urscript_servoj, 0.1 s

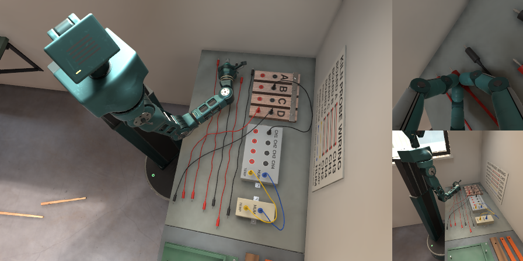R joints -79 8 86 83 -53 96, 4 504 45, -47 56 -68, 48 -49 -73, 4, tips 0 -7 151, 10 6 150, -10 6 150. Torso joints 666. Base. Camera 550 -42 1247, -33 15 -93, 70 70 -14
servoj([-1.3787, 0.1438, 1.5000, 1.4463, -0.9289, 1.6697])
rq_move(249)
set_thumb([0.000, -0.007, 0.151])
set_index([0.010, 0.006, 0.150])
set_middle([-0.010, 0.006, 0.150])
set_torso([0.666])
set_base([0.000, 0.000, 0.0000])

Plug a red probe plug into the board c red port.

servoj([-1.3245, 0.2682, 1.5344, 1.2006, -1.1892, 1.8638])
rq_move(212)
set_thumb([0.000, -0.006, 0.151])
set_index([-0.024, -0.014, 0.118])
set_middle([0.024, -0.014, 0.118])
set_base([0.000, 0.000, 0.0002])
